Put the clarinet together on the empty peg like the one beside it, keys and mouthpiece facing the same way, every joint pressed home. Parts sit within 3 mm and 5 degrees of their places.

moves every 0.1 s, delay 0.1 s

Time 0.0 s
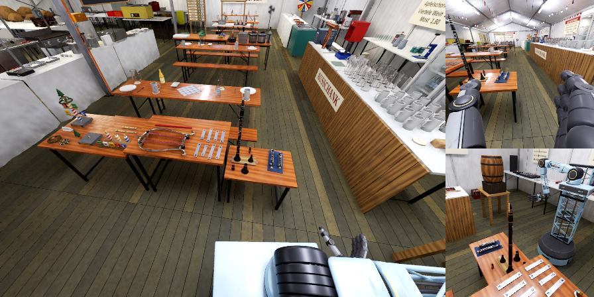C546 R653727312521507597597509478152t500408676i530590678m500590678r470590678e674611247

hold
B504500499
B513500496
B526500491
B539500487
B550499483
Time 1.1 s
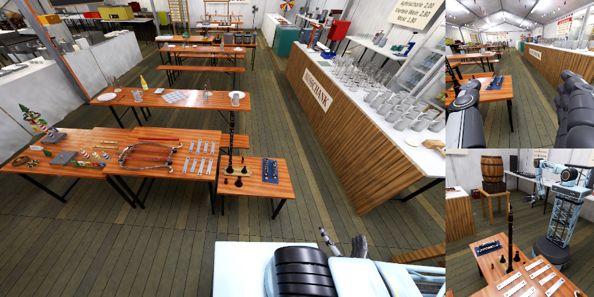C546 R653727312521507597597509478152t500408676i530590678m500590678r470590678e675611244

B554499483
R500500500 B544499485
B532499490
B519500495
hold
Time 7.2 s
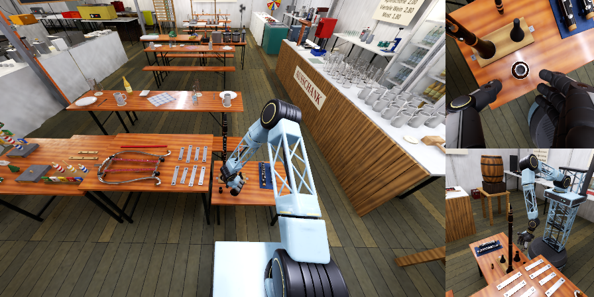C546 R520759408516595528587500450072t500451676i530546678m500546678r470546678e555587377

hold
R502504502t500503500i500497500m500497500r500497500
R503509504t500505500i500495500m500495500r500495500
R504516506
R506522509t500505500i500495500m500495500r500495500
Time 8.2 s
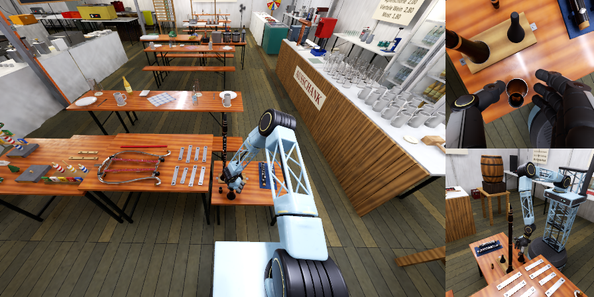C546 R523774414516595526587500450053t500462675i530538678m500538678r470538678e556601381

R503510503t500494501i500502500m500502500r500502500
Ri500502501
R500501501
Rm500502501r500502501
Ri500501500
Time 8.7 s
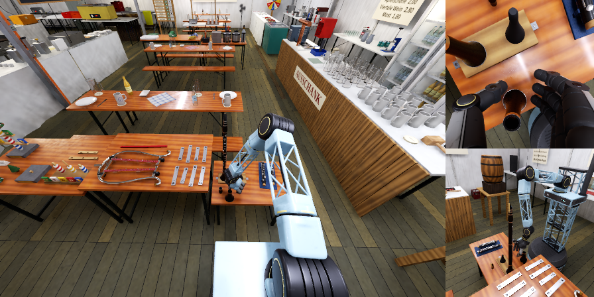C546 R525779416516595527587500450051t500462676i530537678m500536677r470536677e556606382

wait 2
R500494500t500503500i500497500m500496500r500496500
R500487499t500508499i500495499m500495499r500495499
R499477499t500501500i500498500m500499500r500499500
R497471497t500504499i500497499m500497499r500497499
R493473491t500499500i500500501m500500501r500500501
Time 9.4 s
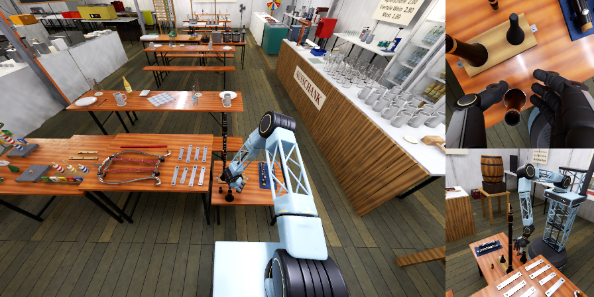C546 R524774415516595527587500450046t500465675i530534678m500534678r470534678e556601381

R489480485m500499500r500499500
R483490478
R479498474t500499501
R479504474
R482508478i500500499m500501500r500501500
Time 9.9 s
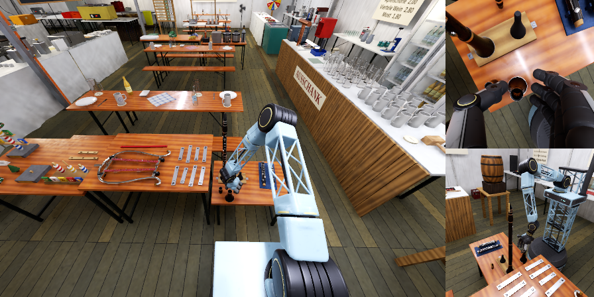C546 R517765407516595527587500450046t500464675i530534679m500533678r470533678e553593379

R489515486
R496521496501500500500
R501524503
R503523505
R503517505
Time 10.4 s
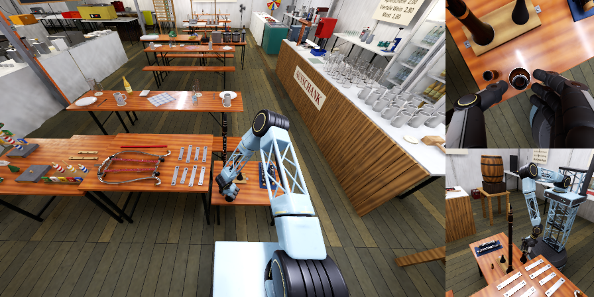C546 R513773401516595528587500450047t500464676i530534678m500534678r470534678e549602382

R502511503
R501505502
hold
R500499500
hold
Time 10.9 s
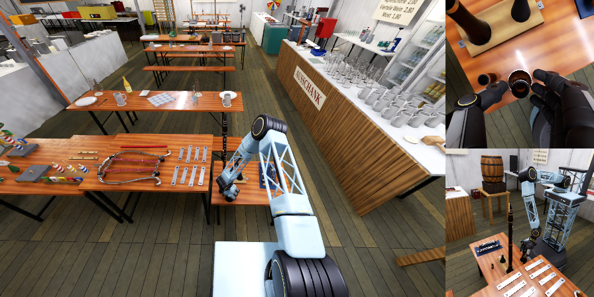C546 R514779403516595528587500450047t500464676i530534678m500534678r470534678e549607383

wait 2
R500501500t500504500i500497500m500497500r500497500
R501502500499500500500t500507500i500494500m500493500r500493500
R501502500t500510500i500490500m500490500r500490500
Rt500511500i500489500m500489500r500489500
R499500500t500505500i500496500m500495500r500495500
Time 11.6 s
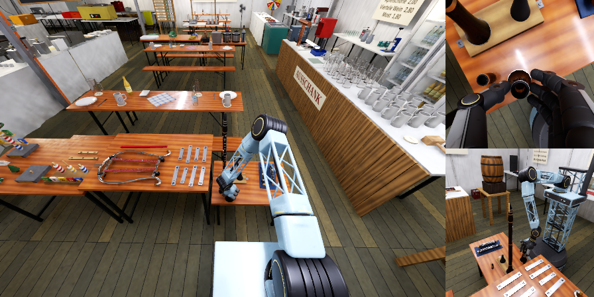C546 R514779403516595527587500450033t500471676i530527678m500527678r470527678e549607383

Rt500500499i500496500m500501500r500495500
Rt500503499i500501500m500497499r500500499
Rt500507497i500498499m500494498r500498499
Rt500511497i500497499m500492498r500497499
hold
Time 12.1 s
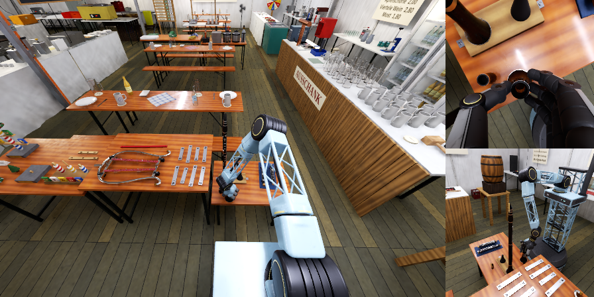C546 R514779403516595527587500450030t500474676i530523677m500527678r470521677e549607383

hold
Ri500498500m500491498
R501500500m500490498
R501496500m500489497
R501490500
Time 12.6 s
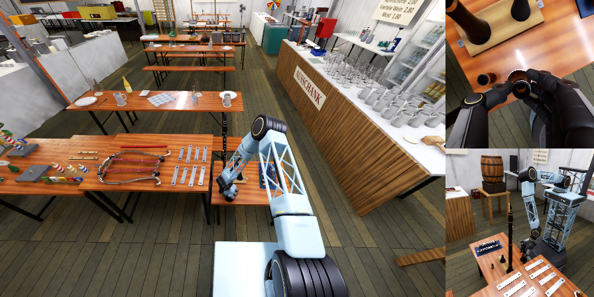C546 R514779403516595527587500450029t500476675i530519677m500528679r470519677e549607383

R501481502500499500500
R503473505500498500500
R505463509500497500500
R508458512500496500500e510460489
R513459520500495500500
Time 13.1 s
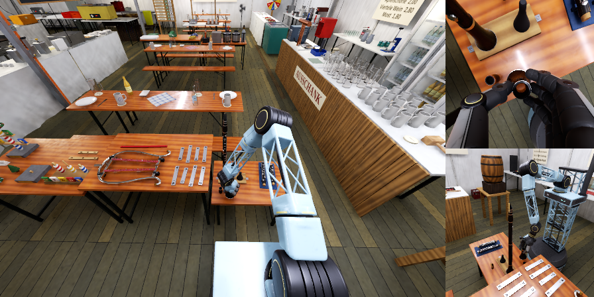C546 R515766405515595528588500453029t500476675i530519677m500528679r470519677e550596380

R518465526499494500500
R521473533499493500500
R523480537500493500500
R525489540500493500500
R525495540500494500500
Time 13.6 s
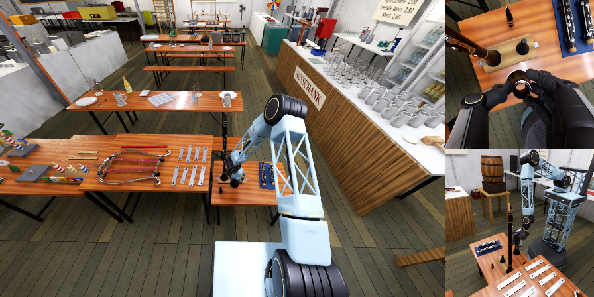C546 R525751422511595529593500464029t500476675i530519677m500528679r470519677e556580375

R521499535500495499500
R518500528500495499500
R513500520
R509499513501498500500
R504499506
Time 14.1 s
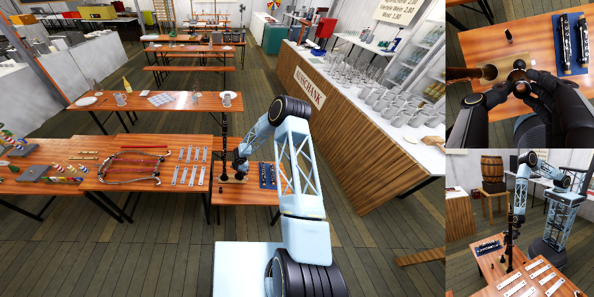C546 R534751436510595529596499471029t500476675i530519677m500528679r470519677e560581375

hold
hold
R501502505499500500500e503506502
R502504513499500499500t500507498m500487496r500499499e506511504
R506508523498500498500
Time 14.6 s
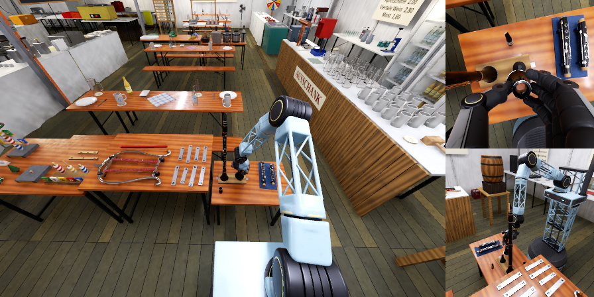C546 R535751439510595529596499472029t500476675i530519677m500528679r470519677e562582375

R508511529497500497500
R507517528497500498500
R505522521498500499500
R503528512
R501531505
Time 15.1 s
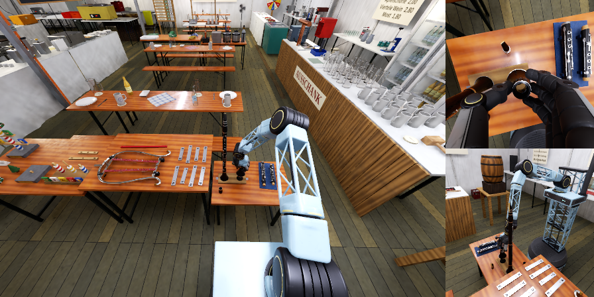C546 R538760451513596524596494472029t500476675i530519677m500528679r470518676e566596379

R500531500
R500527499501500499500
R500521500
R499516500
R501510500
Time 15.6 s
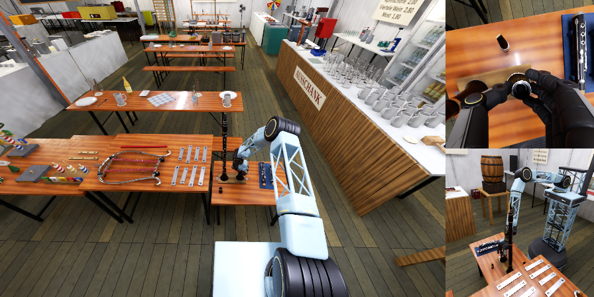C546 R538774452514596525596494472027t500476675i530519677m500526678r470518676e564609383

R500506500
R500501500
hold
hold
hold
R500500500t500503499m500495499
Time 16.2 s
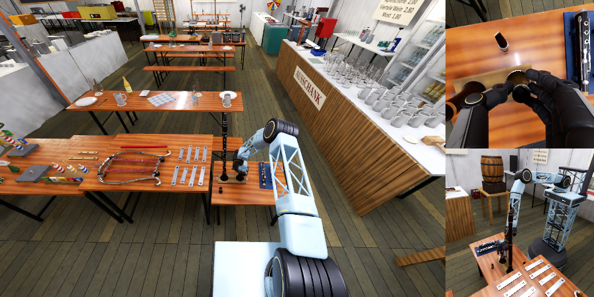C546 R538777452514596525596494472026t500476675i530519677m500525678r470518676e563612383

R500501500t500499500m500499500
Ri500501500m500501500r500501500
hold
Rt500499500i500502500m500501500r500502500
Ri500502500m500501500r500502500
R499496499t500494500i500506500m500505500r500506500
